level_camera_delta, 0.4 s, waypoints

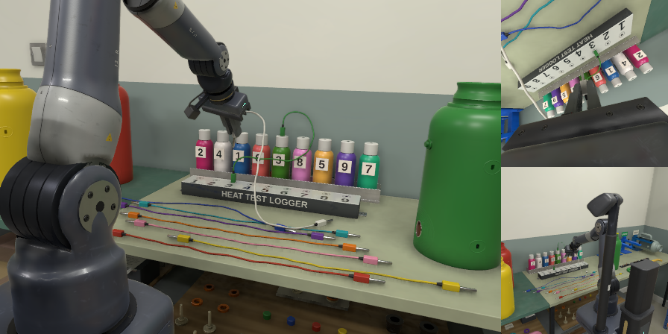R -38 149 958, 22 76 62, -86 -15 49, 12. Base. Camera 375, 1 25 97, 100 -2 0

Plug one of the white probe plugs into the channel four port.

R541609615493484484488 B500500500
